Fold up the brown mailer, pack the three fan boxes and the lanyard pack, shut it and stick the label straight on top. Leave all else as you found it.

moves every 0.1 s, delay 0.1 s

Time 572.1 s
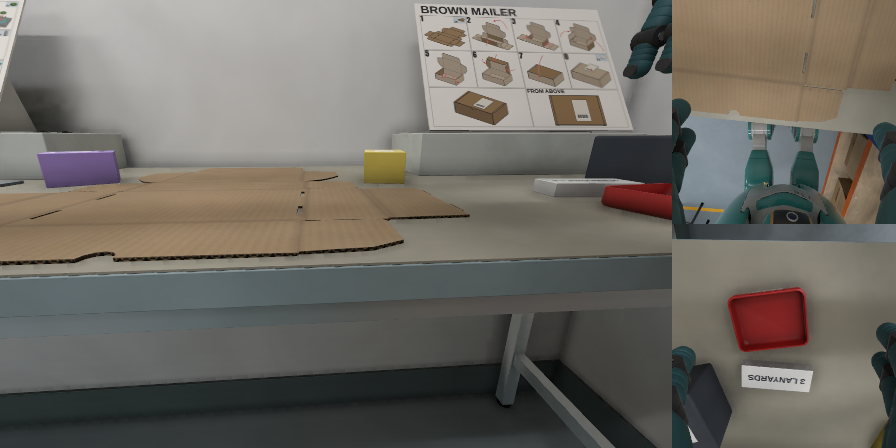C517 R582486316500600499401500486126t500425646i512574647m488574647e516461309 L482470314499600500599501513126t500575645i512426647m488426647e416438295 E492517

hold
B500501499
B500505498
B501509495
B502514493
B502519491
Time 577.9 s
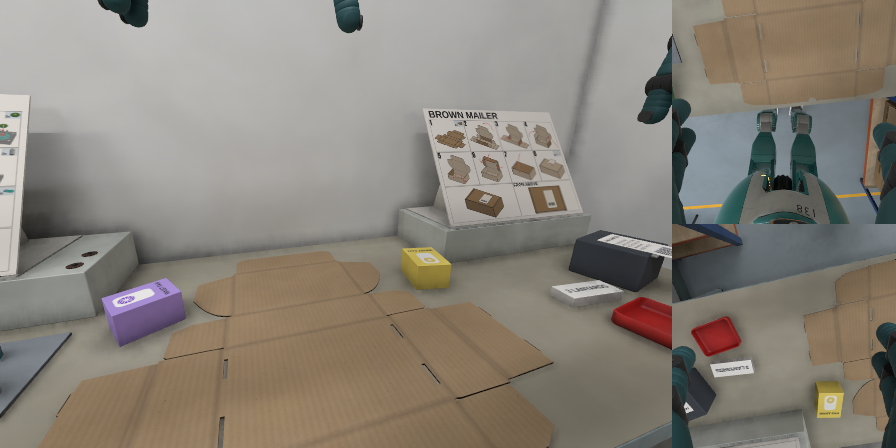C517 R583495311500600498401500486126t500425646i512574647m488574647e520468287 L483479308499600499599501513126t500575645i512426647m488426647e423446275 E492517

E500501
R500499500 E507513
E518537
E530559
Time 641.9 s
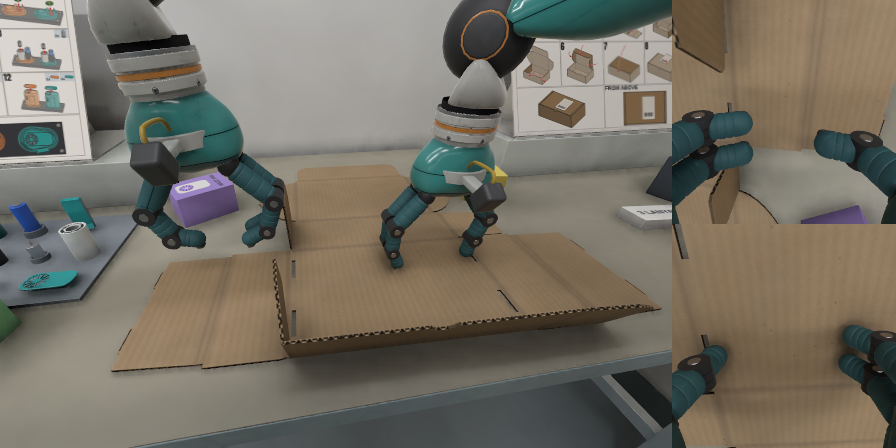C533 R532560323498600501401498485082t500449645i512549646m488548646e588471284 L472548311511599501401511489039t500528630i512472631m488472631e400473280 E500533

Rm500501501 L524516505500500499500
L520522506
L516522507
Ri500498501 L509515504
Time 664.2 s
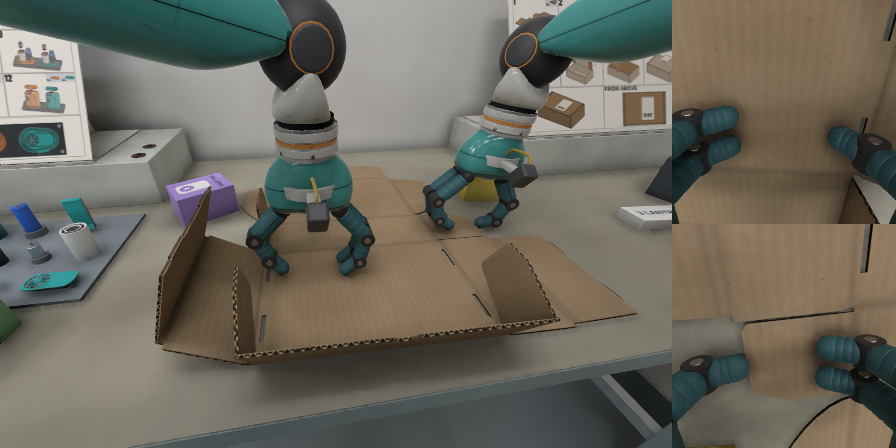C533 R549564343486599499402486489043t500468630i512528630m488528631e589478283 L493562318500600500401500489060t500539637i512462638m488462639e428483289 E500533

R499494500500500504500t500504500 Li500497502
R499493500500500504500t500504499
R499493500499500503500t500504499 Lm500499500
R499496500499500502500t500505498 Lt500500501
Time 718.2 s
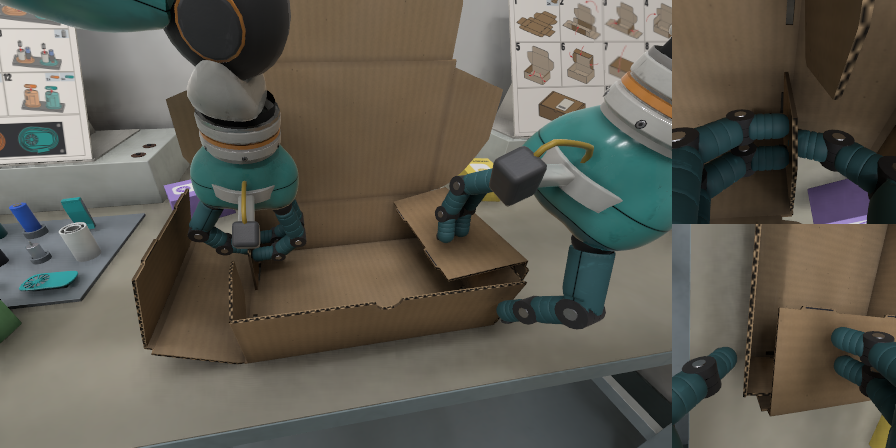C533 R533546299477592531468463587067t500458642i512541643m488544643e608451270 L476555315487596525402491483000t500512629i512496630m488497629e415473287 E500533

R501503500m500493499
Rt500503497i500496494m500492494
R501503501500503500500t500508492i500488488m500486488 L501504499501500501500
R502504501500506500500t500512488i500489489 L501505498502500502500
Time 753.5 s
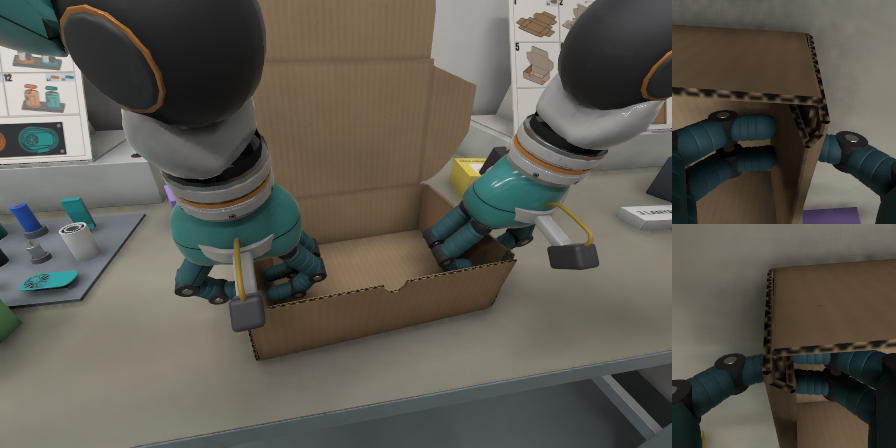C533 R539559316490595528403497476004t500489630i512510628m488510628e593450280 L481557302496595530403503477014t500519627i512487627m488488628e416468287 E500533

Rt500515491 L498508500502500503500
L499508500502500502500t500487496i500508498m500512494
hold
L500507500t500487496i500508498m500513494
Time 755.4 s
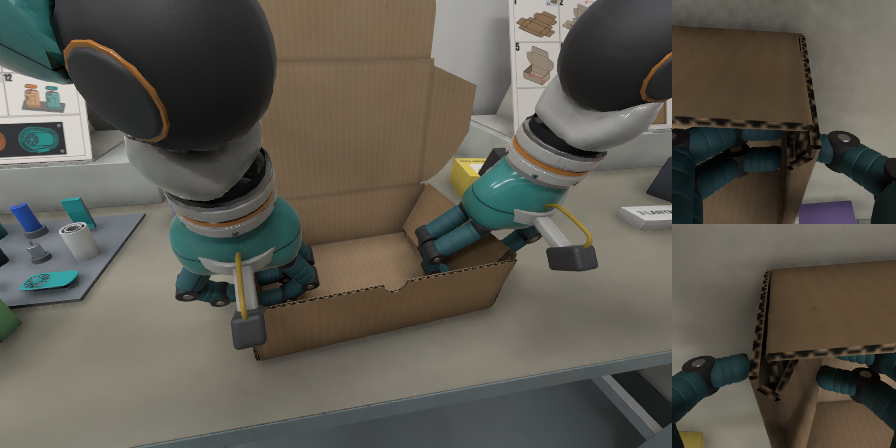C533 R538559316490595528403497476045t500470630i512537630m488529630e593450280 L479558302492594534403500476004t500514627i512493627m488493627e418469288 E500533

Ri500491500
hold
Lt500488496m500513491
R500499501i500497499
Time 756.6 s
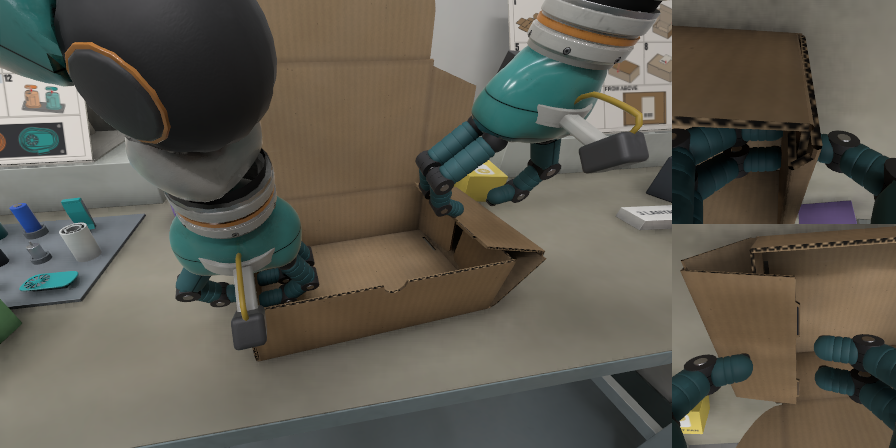C533 R534537316489596527403495475039t500471630i512527630m488528630e594436275 L479558302492594534403500476004t500514627i512493627m488493627e418469288 E500533

R448496501494499504500
R446498502494499505500e465507516
R447498502494499505500e465508514 Lt500488496i500506498m500513490
R447498501495499505500e466511512
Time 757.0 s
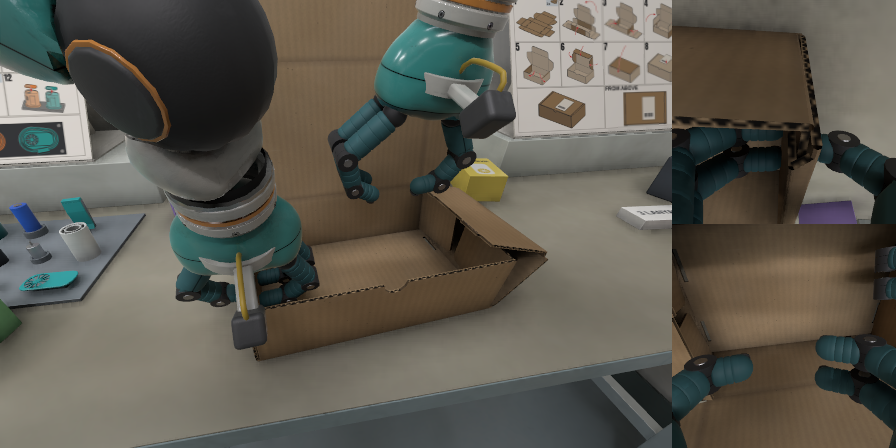C533 R511535316482597518404487475040t500471630i512528630m488528630e581437281 L479558302492594534403500476004t500514627i512493627m488493627e418469288 E500533

R448498501495499504500e466514511
R447498501494499504500e465516510
R447499501494499505500e465518508
R447498502495500505500e464518506
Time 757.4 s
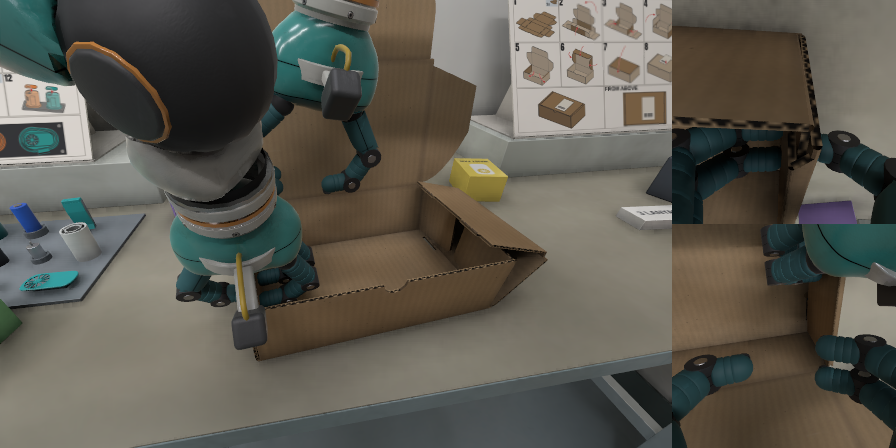C533 R488534316476597509405479475040t500471630i512528630m488528630e566443286 L479558302492594534403500476004t500514627i512493627m488493627e418469288 E500533

R449500502495500505500e463519504
R453504501495499504500
R468511501497499503500
R486520501
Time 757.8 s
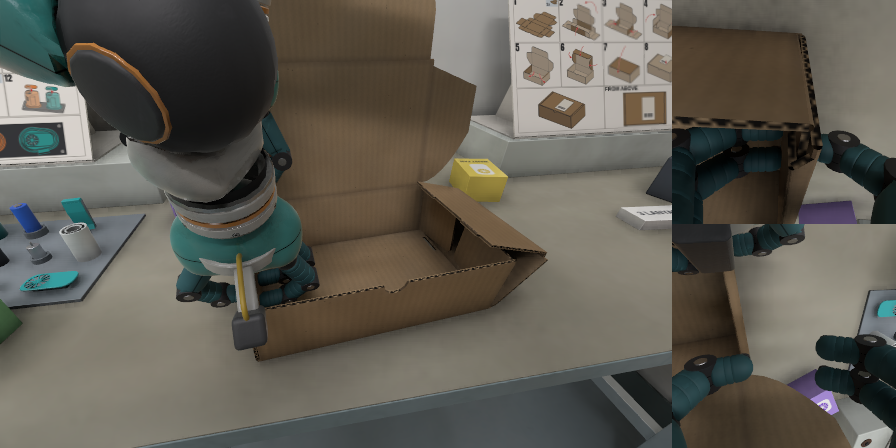C533 R467535316471596502407472476040t500471630i512528630m488528630e550451288 L480558302492594534403500476004t500514628i512493627m488493627e418469288 E500533

R496516501
R499507501
Lt500488497m500514489
hold
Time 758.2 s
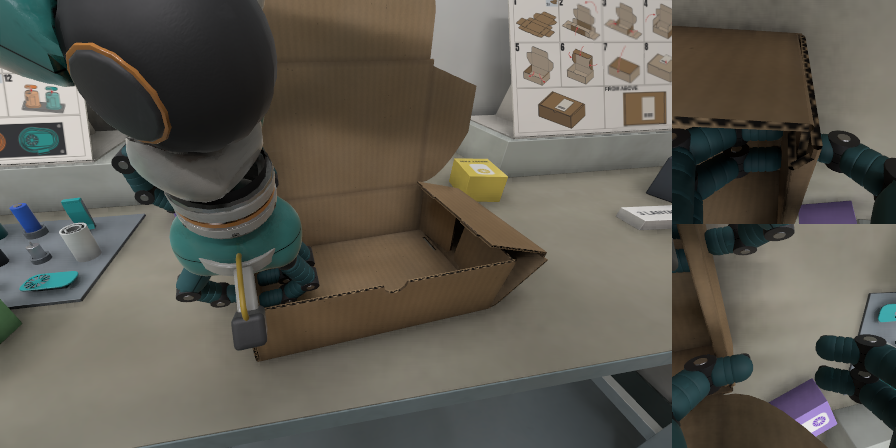C533 R465540317470595502407471476040t500471630i512528630m488528630e546456288 L479558302492594534403500476004t500514628i512493627m488493627e418469288 E500533

hold
R502503500 L500508500
R502505500500499500500 L500509500
R502509500
R501512501 Lt500485490i500508496m500509496
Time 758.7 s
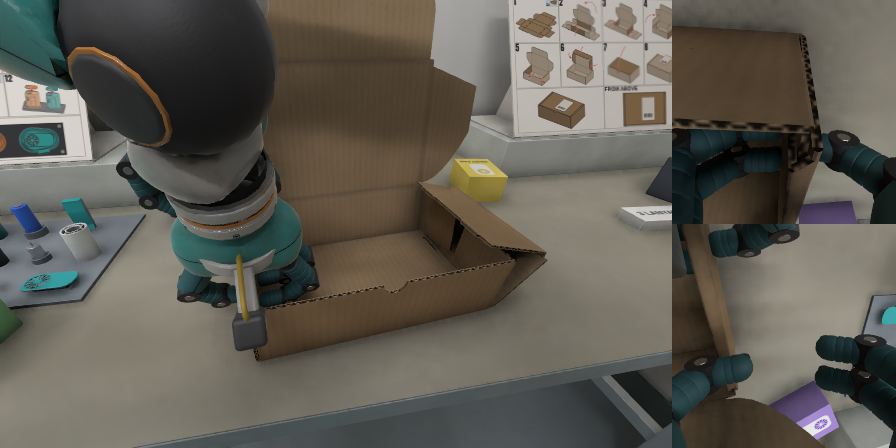C533 R466541316470595502408471475040t500471630i512528630m488528630e547457288 L480558302492594534403500476004t500514628i512493627m488493627e418469288 E500533

R500512501
R499513501
R499513501t500498502
hold
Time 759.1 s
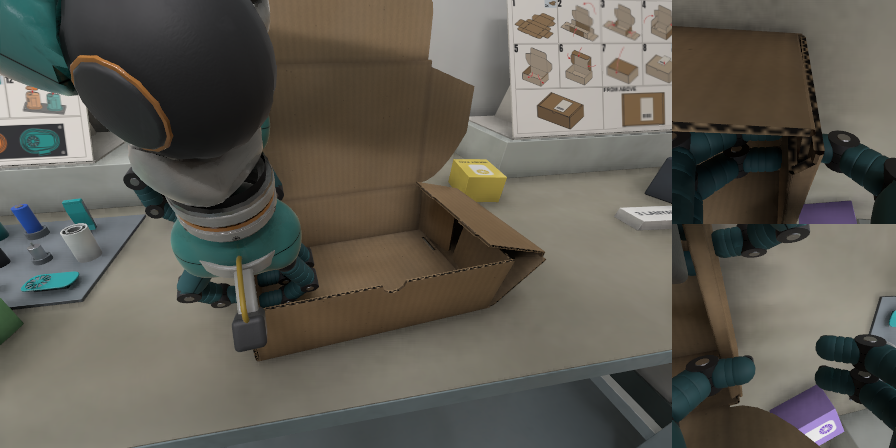C533 R466544317471596503407472475037t500473627i512528630m488528630e546459288 L479559302492594534403500476004t500514628i512493627m488493627e418470288 E500533

Rt500496504
Rt500496505
Rt500495505
Rt500495506
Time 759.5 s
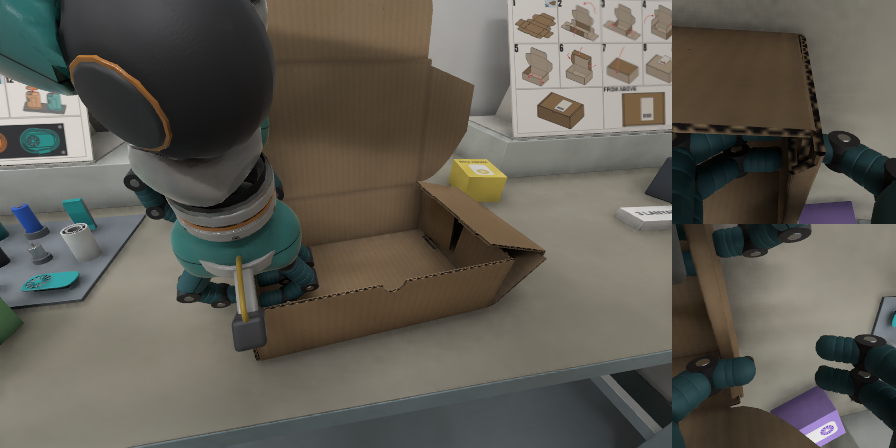C533 R466544317472596503407473475037t500473626i512528630m488528630e545459288 L479559302492594534403501476004t500514627i512493627m488493627e418470288 E500533

Rt500494506 L501508500499500501500
R499513500t500494507 L501509500497500507500
R498515500499498503500 L501509500496499513500
R499516500t500494506 L501509500495499516500
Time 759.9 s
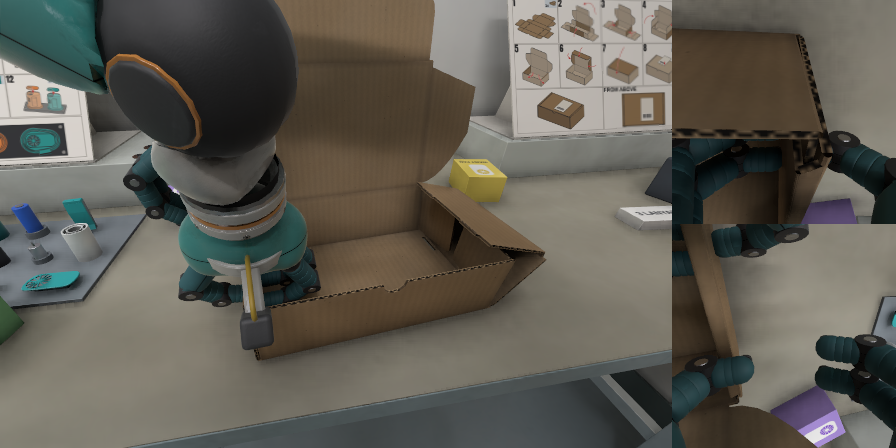C533 R466544317472596503407474475039t500472628i512528630m488528630e545458289 L479559302488594533403496476005t500514627i512492627m488493627e420470289 E500533

Rt500494506 L500510500495500516500e535503506
L500510499495500516500
R498516501498499503500t500494506 L500510499495500516500
Rt500494506 L500510499495501513500
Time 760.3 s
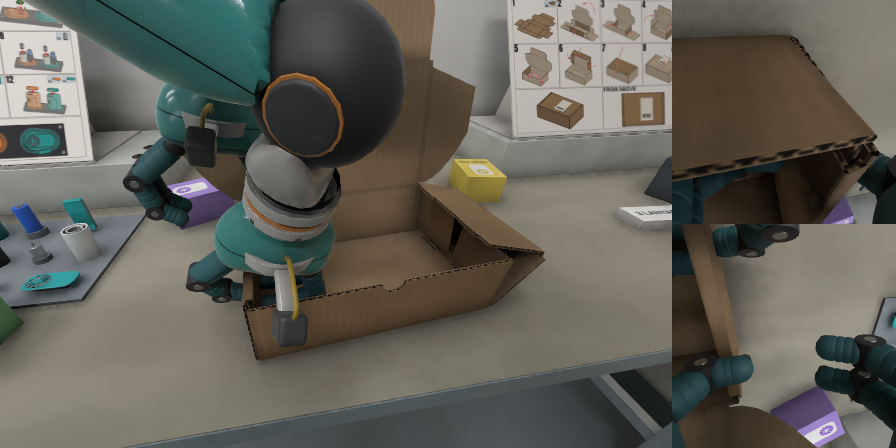C533 R466544317472596503407474475039t500472628i512528630m488528630e545458289 L479559302465590527407471476007t500516628i512491627m488493626e434469291 E500533

Rt500494507 L500509499496501509500
Rt500493507 L499509498498501506500
hold
hold
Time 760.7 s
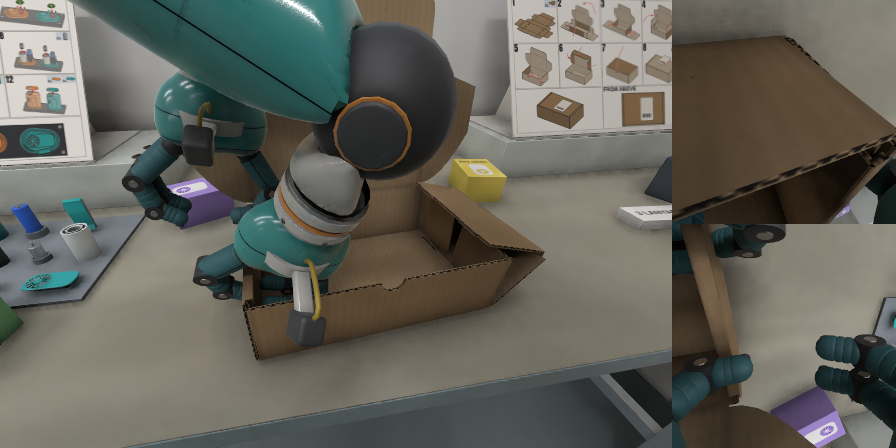C533 R466544317473596503407475475040t500471629i512528630m488528630e544458289 L479560302455586525411460477008t500518629i512491626m488494626e441471291 E500533

R499517501 L499509499501501493500
L498509499503501486500
L498509499503501483500
L498509500503501483500
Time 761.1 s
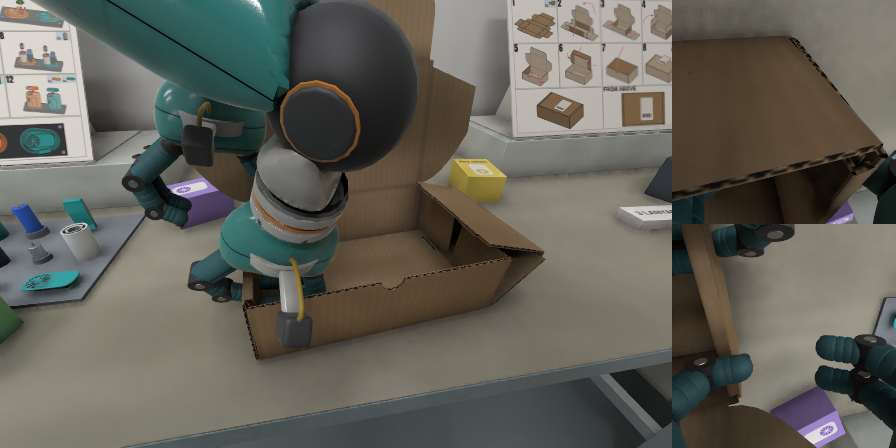C533 R466544317473596503407475475040t500471630i512528630m488528630e544458289 L479560302468590528406474476006t500517628i512492627m488494626e435470291 E500533

L499508500504500482500
L499507500504500483500
L499507500502501490500t500485493
hold
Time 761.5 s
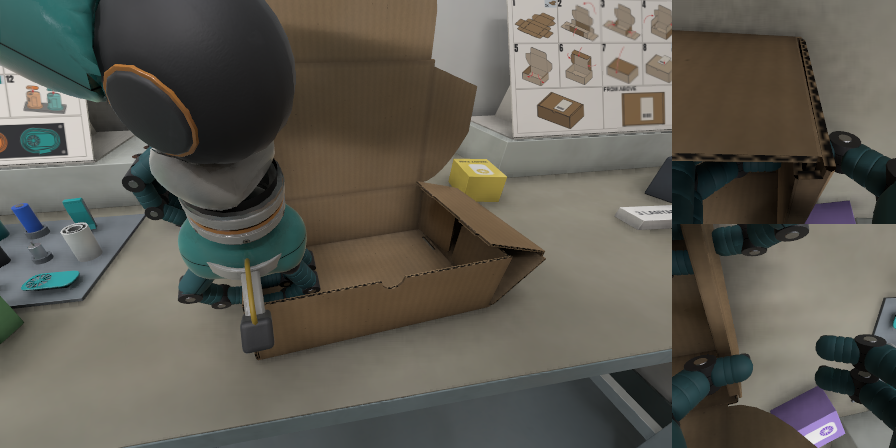C533 R466544317473596503407475475040t500471630i512528630m488528630e545458289 L479559302491594534403499476005t500514626i512492628m488492627e420470289 E500533

L501508501499500499500
hold
hold
R500509501t500489505i500504500m500504500e505505501
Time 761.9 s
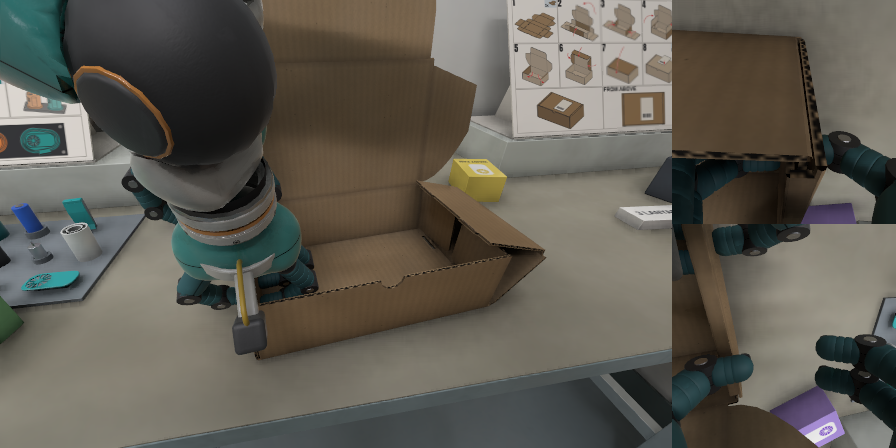C533 R466544317473596503407474475039t500471630i512528630m488528630e545458289 L479559302492594534403500476005t500514626i512492628m488492627e418470288 E500533

R500501501t500488505 L501507501
R500492501t500488504 L500505501
R502482501t500490503 L500503501
R506472500499501501500t500496499 Le503498500
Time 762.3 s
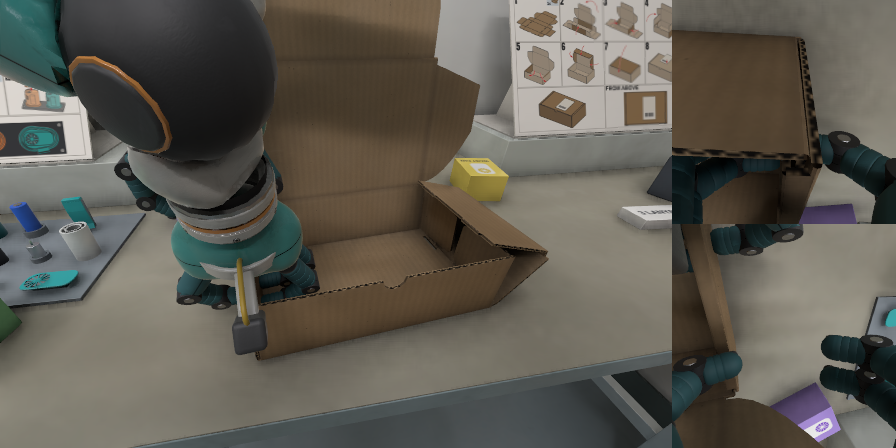C533 R466542316472596502407473475051t500463634i512531630m488531630e546456288 L480559302492594534403501477005t500514626i512492628m488492628e419470288 E500533

R512469500499502499500t500505496 L500503500
R528478499498506496500t500507495e519477497
R543488499497509493500t500506496e525477496 Li500510494m500511494
R551493499497511491500e527479495
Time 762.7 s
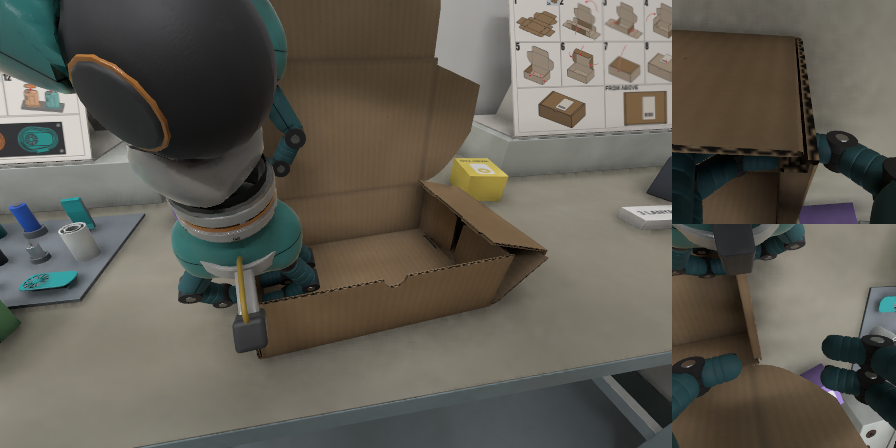C533 R472529316473596503406475479051t500463631i512532630m488532630e552447287 L480559302492594534403501476004t500513627i512492629m488492629e419469288 E500533

R552495499497511490500e527482495 L500504499
R551495499497510491500t500501500e526483494
R552496499497511491500
R552494500497513492500
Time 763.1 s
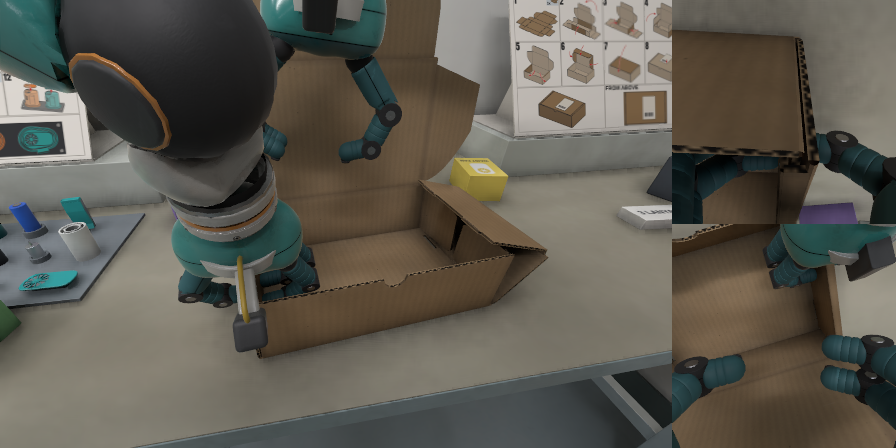C534 R497525315488599502401488497048t500466629i512532630m488532630e564438284 L480559302492594534403501476004t500513627i512492629m488492629e419469288 E500533

R551496501497516494500
R550499505496522499500e534494490
R546503508496527505500e538498488
R541505510496530509500e540503487
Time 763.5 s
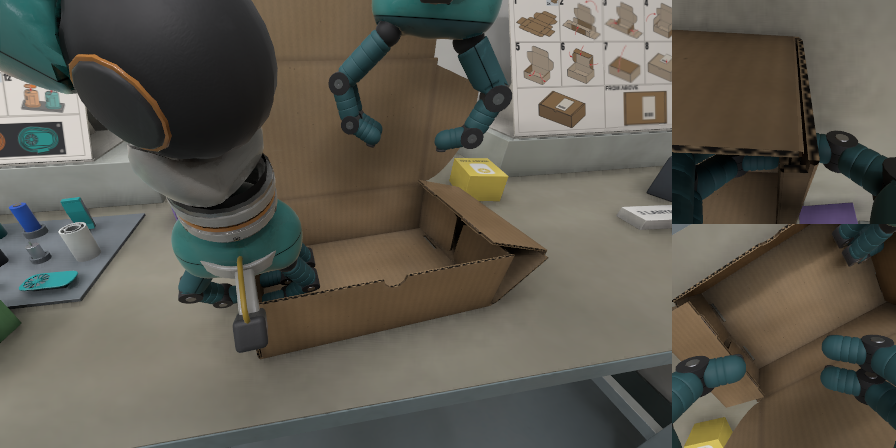C533 R517523316494600501402494520048t500467629i512532630m488532630e578433280 L480559302492594534403501476004t500513627i512492629m488492629e419469288 E500533

R537505510497531511500
R534506510497531512500
R534506510497531512500
R534506511497530512500e532507482
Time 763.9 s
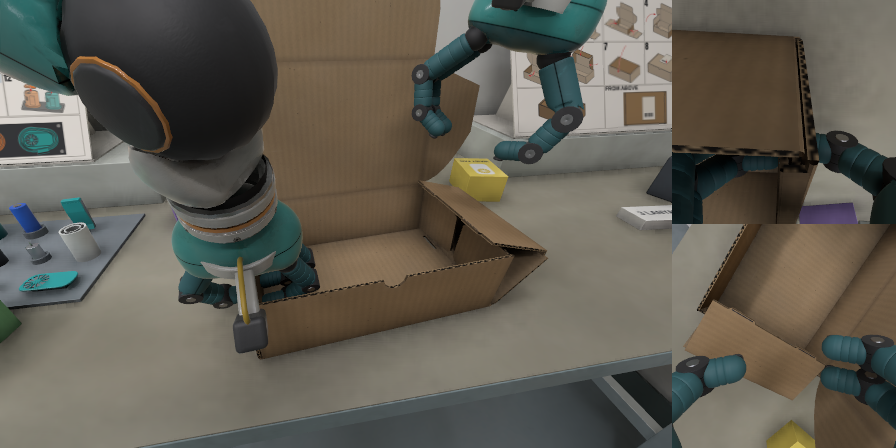C533 R534525320477597503427481566048t500467629i512532630m488532630e595436273 L480559302492594534403501476004t500513627i512492629m488492629e419469288 E500533

R534505511498530512500
R534505510498531512500
R533509509497530511500
R527519508498525509500
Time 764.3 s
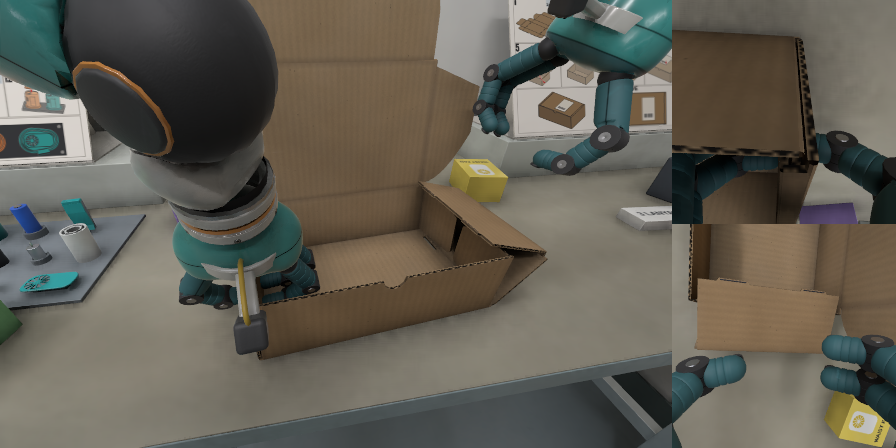C533 R549527325464592514469474591048t500467629i512532630m488532630e609439265 L480559302492594534403501476004t500513627i512492629m488492629e419469288 E500533

R521531506498519507500e510514497
R511541503499511504500e502518506
R504546502e496522512
R498542501e493522513
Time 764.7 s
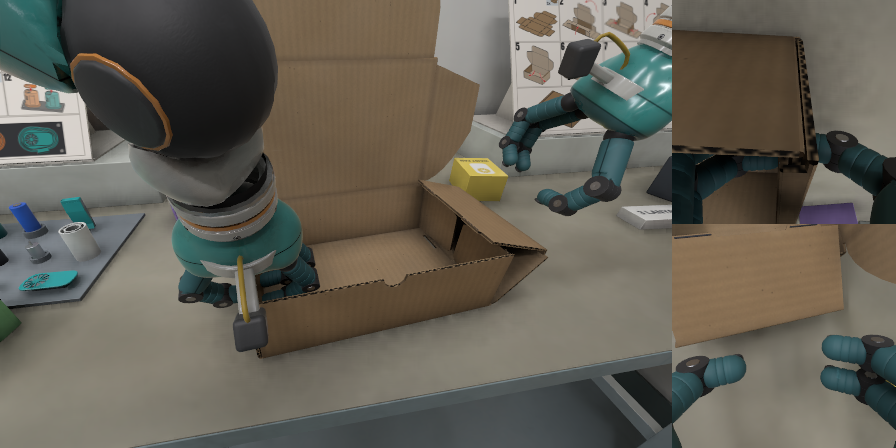C533 R556541327460589521494474596048t500467629i512532630m488532630e614445263 L480559302492594534403501476004t500513627i512492629m488492629e419469288 E500533

R497536499e493519512
R497521499e496511507
R499508499e498504503
Re500499500
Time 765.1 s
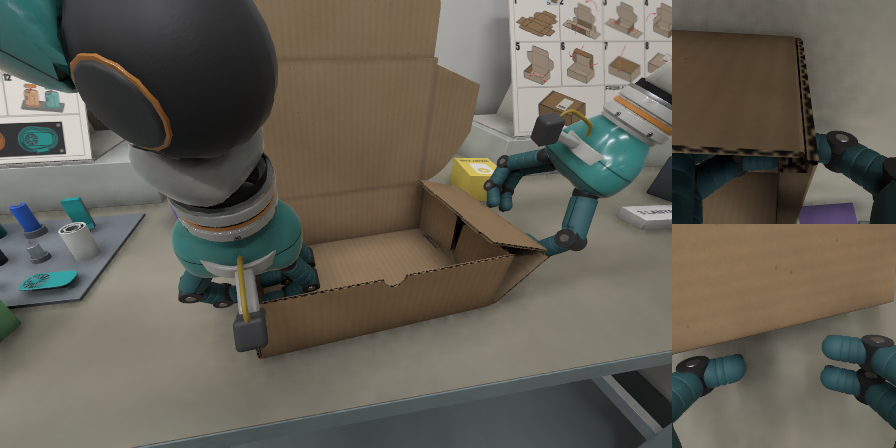C534 R555553327460589521493474596048t500467629i512532630m488532630e612453268 L480559302492594534403501476004t500513627i512492629m488492629e419469288 E500533

hold
R500501500
R499500501
R491498498502500501500
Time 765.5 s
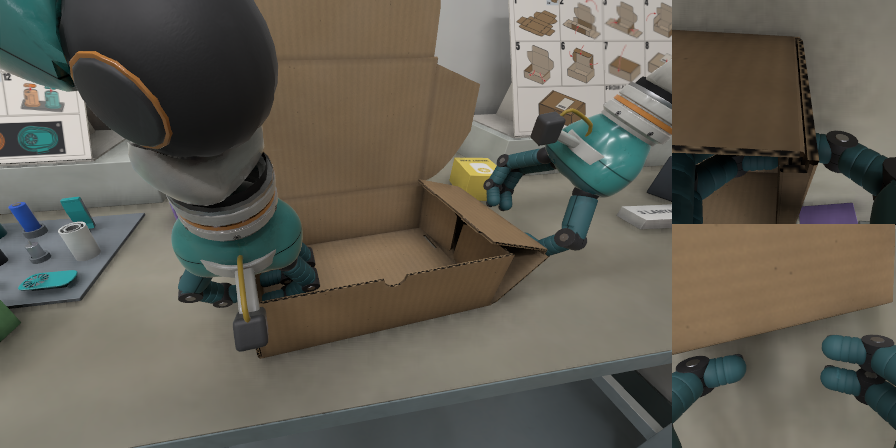C533 R555553327460589521493474596048t500467629i512532630m488532630e612452268 L480559302492594534403501476004t500513627i512492629m488492629e419469288 E500533

R482496496505499500500
R478493495508496495500
R478490495510493491500e460460516
R478489494510488490500e463466512
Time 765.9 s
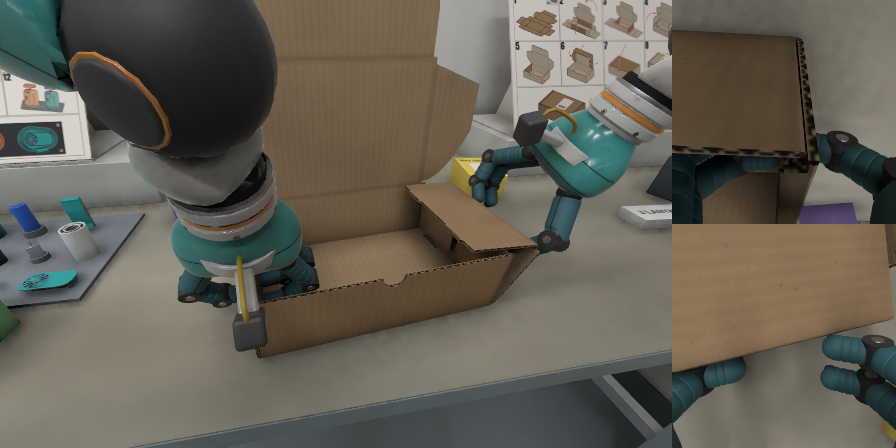C533 R548550325463589528488466593048t500467629i512532630m488532630e606446270 L479559302492594534403500476004t500513627i512492629m488492629e419469288 E500533

R478491493508484489500e479484507
R482496493506480490500e494500504
R486499494505476492500e503508502
R490500495503474494500i500500501e511515499
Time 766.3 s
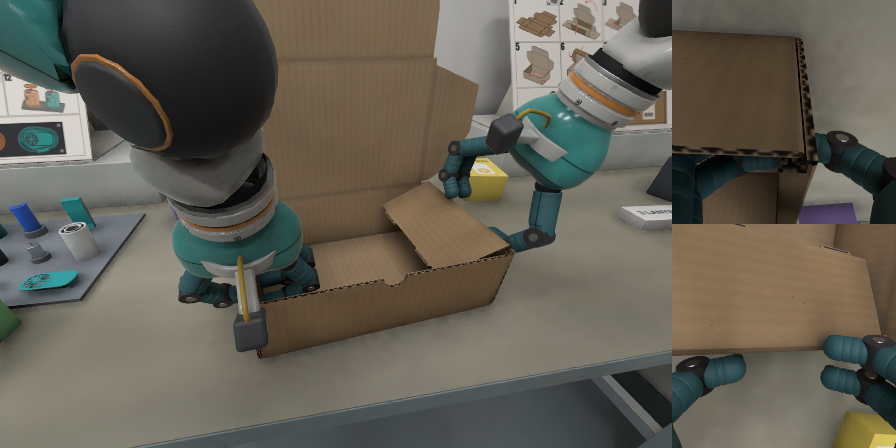C533 R540547323468590529460459582048t500467629i512532630m488532630e596438274 L480559302492594534403501476004t500513627i512492629m488492629e419469288 E500533

R492500495502472495500e513518498
R492501494501471495500
R493502494501472495500m500501501
R495502497501481497500
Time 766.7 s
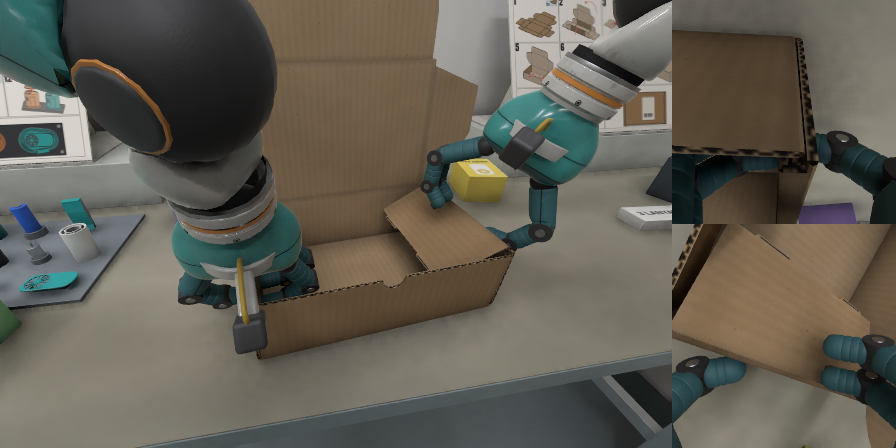C533 R536548320466592518427462557048t500467629i512533631m488532630e601444274 L479559302492594534403501476004t500513627i512492629m488492628e419469288 E500533

hold
R499500500
hold
R500500500500498500500
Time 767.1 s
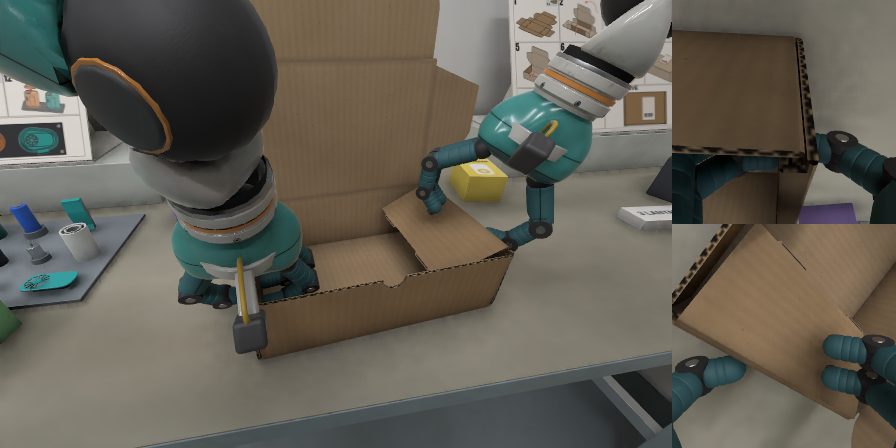C533 R536548320466593515421463548049t500466629i512533631m488532630e601447274 L479559302492594534403500476004t500513627i512492629m488492629e419469288 E500533

R499501497501488500500
R499501494501476500500t500501500
R499500493501470500500e507515499
R498500493502469499500
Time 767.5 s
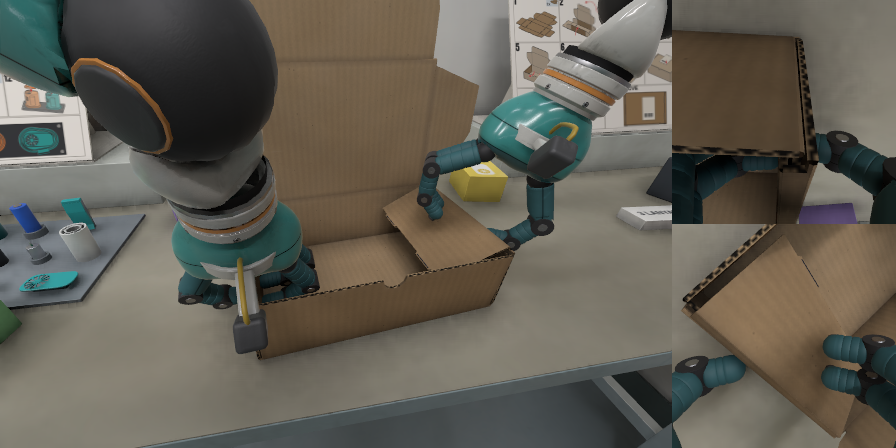C533 R535548318464593510413462532049t500466629i512533631m488532630e604451273 L479559302492594534403501476004t500513627i512492629m488492629e419469288 E500533

R497502492502469496500
R497504492502471492500t500502500
R497506496503478485500
R497507500504486480500e463485518
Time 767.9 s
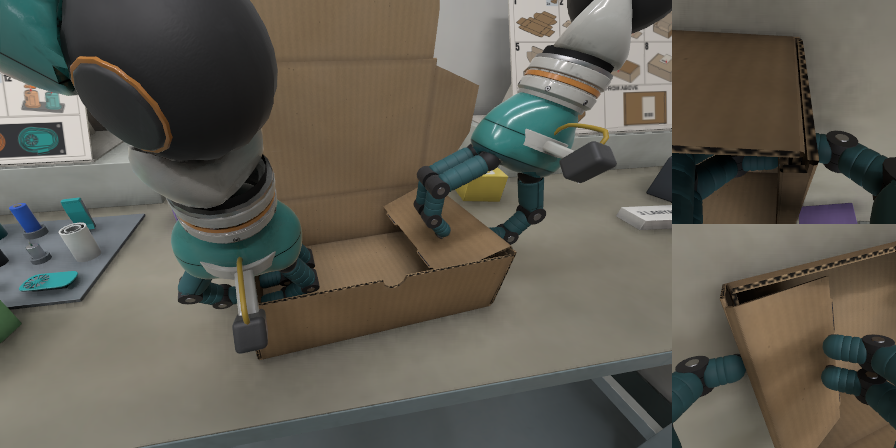C533 R534549314471595495406470486049t500467630i512533631m488532630e602455275 L479559302492594534403500476004t500513627i512492629m488492629e419469288 E500533

R498505503504493484500
hold
hold
hold
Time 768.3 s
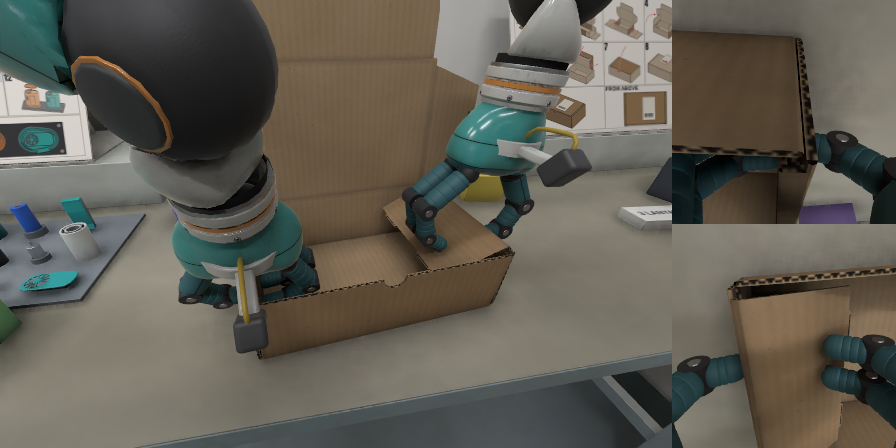C533 R534550315488599497404488476048t500467630i512533631m488532630e592450280 L480559302492594534403501476004t500513627i512492629m488492629e419469288 E500533

R501504501504500499500t500500501i500497499m500497500
R502507501508500499500t500499501i500495499m500495500
R502506500507500499500i500495500 Lm500512493
R502504500505501500500i500501500m500495500
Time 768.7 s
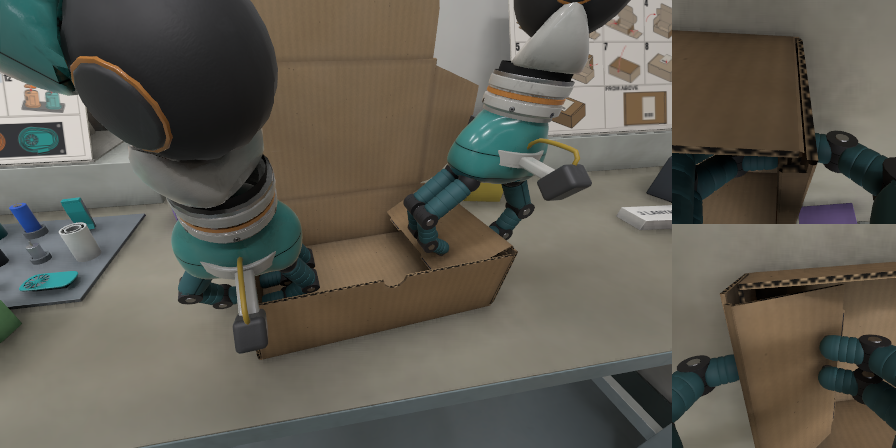C533 R535552315489599503404490475046t500467630i512530630m488530631e592450280 L479559302492594534403501476004t500513627i512492629m488492629e419469288 E500533

R502505501505500500500m500495500
R502505501504500500500m500495500
R502505501504500500500t500504499i500497499m500498499
R503504501504500500500i500496499
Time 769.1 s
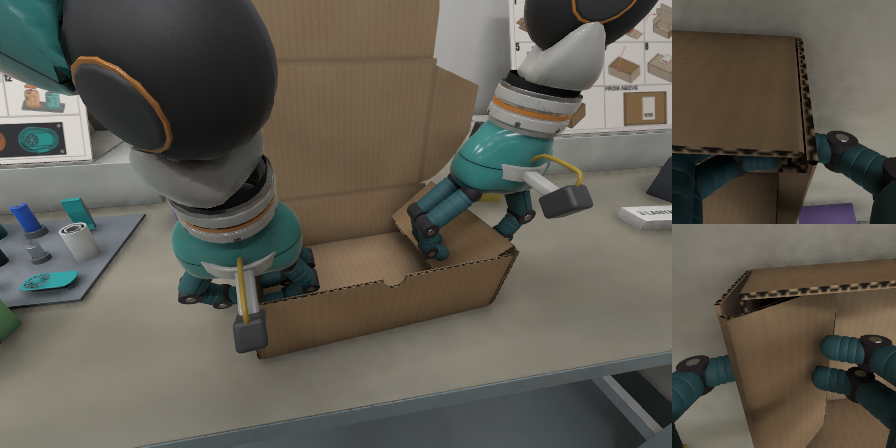C533 R535554315489599511404492475045t500466631i512531630m488525631e592449280 L480559302492594534403501476004t500513627i512492629m488492628e419469288 E500533

hold
Rt500503498i500496500m500496499
R501501500
Rt500502499i500496500
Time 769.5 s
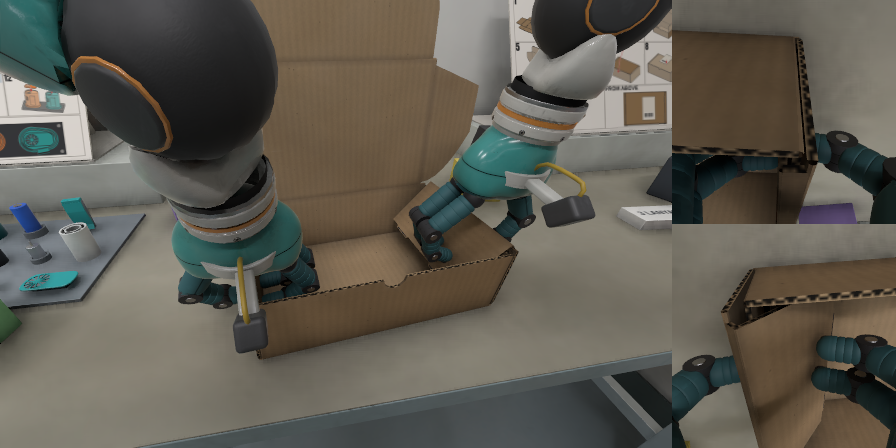C533 R536554315489598514404493474039t500470629i512528630m488525630e592449280 L480559302492594534403501476004t500513627i512492629m488492628e419469288 E500533

Rt500502500i500496500m500497500
R500499500499500500500m500497500
R499499500498500500500t500502500i500496500m500497500
R500501501501500500500t500502500m500497500
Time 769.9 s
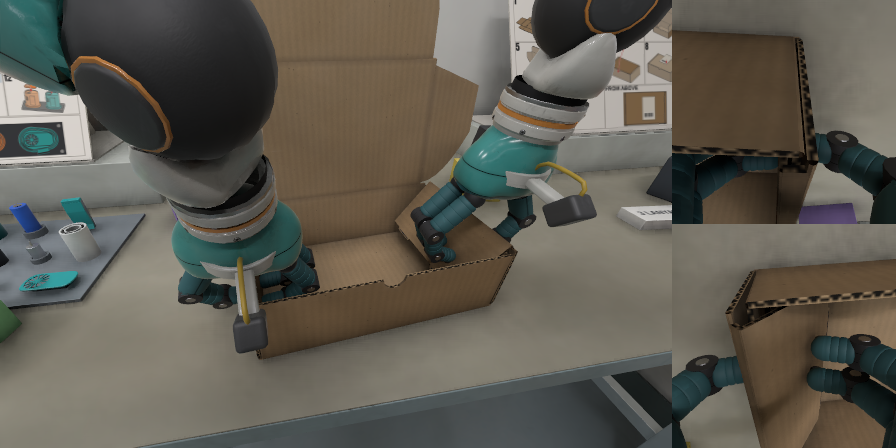C533 R536554315489599513404493475034t500472629i512525630m488522630e593449279 L479559302492594534403500476004t500513627i512492629m488492628e419469288 E500533

R501504501504500500500t500503499i500497499
R502505501505501500500t500504499i500497499m500497499
R503505501505501500500t500504499i500496499m500496499e499498500
R503506501505500500500t500504499m500496499
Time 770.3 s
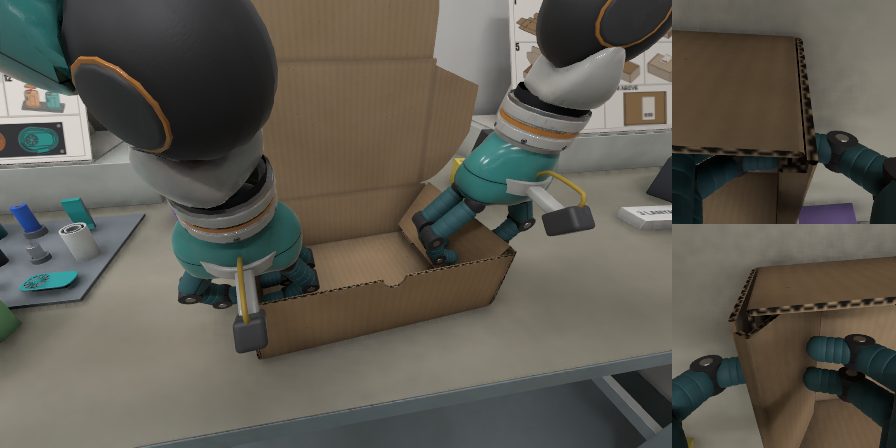C533 R536555316490598517403494475029t500475628i512522630m488520630e593449279 L479559302492594534403501476004t500513627i512492629m488492628e419469288 E500533

R502505501505500500500i500496499m500496499
Rt500503500i500496500m500496500
Rt500503500i500496500m500496500
Rt500504499i500496499m500495499
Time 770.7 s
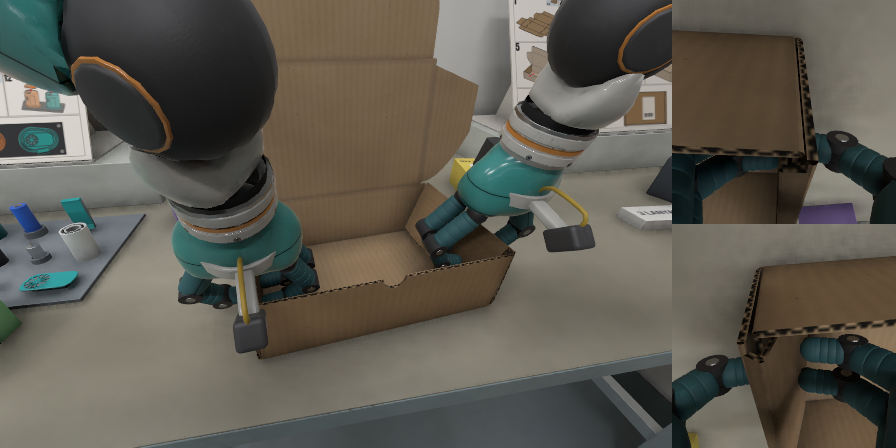C533 R537557316490597523403496475021t500479627i512518629m488516629e593449279 L479559302492594534403500476004t500513627i512492629m488492628e419469288 E500533

Rt500505499i500495499m500494499
Rt500506499i500495499m500494498
R501502500502500500500t500506499i500495499m500494498
R501504500504500500500t500507498i500495499m500494498
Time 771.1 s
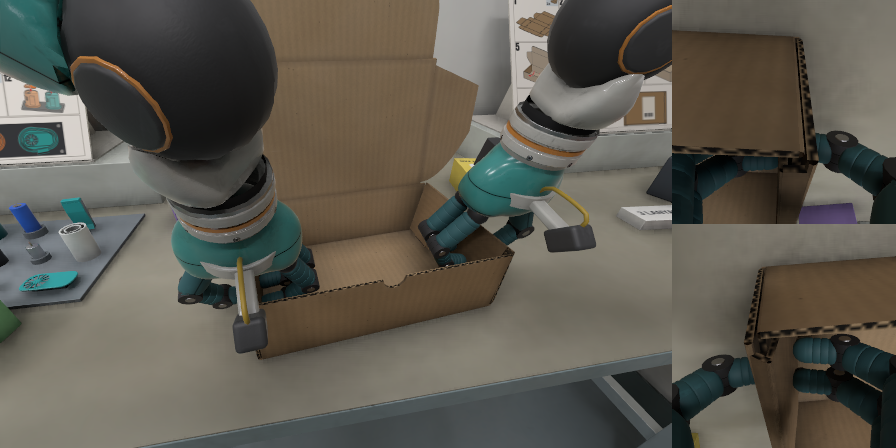C533 R538557316490597523403496475013t500483627i512513629m488512629e593449279 L479559302492594534403500476004t500513627i512492629m488492628e419469288 E500533

R501504500504500500500t500506498i500496499m500494498
R501504500503500500500t500506498i500496499m500494498
R501504500503501500500t500506498i500495499m500494498
R501505500503501499500t500507499m500493498
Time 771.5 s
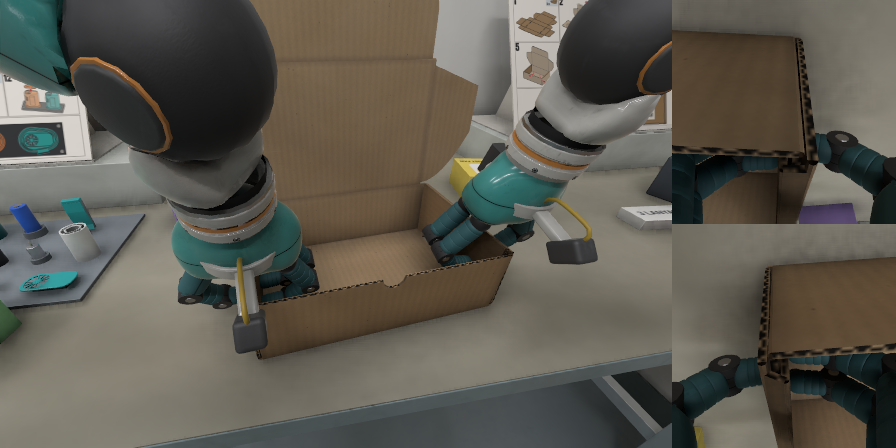C533 R538558316490595528403497475005t500486626i512509628m488509628e594450279 L479559302492594534403500476004t500513627i512492629m488492628e419469288 E500533

R502505500503501499500i500495499
R502506501503501499500t500508498i500494498m500492497
R502507501t500508497i500493497m500491496
Rt500509497m500490496
